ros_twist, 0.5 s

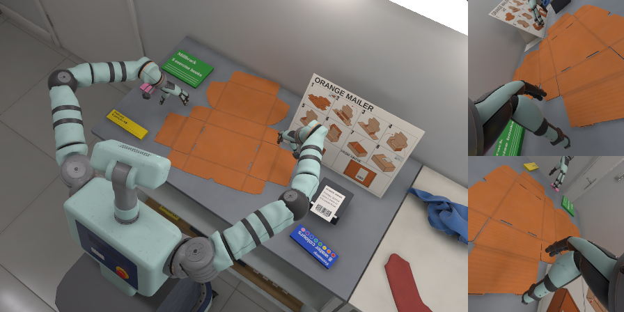R 657 -206 898, -3 -10 -99, 26 96 -11, 81, tips 13 -8 104, 18 86 105, 3 86 105. L 579 269 894, -7 8 -99, -63 77 10, 81, tips 13 8 104, 18 -86 105, 3 -86 105. Base. Camera -132 -491 2300, 40 27 -87, 57 -82 1

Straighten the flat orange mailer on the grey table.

right_twist: {linear: {x: 0.037, y: 0.010, z: -0.058}, angular: {x: 0.00, y: -0.01, z: -0.58}}
right_gripper: {position: 0.057}
right_thumb: {thumb_x: 0.000, thumb_y: 0.015, thumb_z: 0.002}
right_index: {index_x: 0.000, index_y: -0.011, index_z: 0.002}
right_middle: {middle_x: 0.000, middle_y: -0.006, middle_z: 0.000}
left_twist: {linear: {x: 0.002, y: -0.001, z: -0.070}, angular: {x: 0.00, y: 0.00, z: 0.00}}
left_gripper: {position: 0.052}
left_thumb: {thumb_x: 0.001, thumb_y: -0.036, thumb_z: 0.003}
left_index: {index_x: 0.000, index_y: 0.021, index_z: 0.004}
left_middle: {middle_x: 0.000, middle_y: 0.012, middle_z: 0.000}
cmd_vel: {linear: {x: 0.000, y: 0.000}, angular: {z: 0.000}}
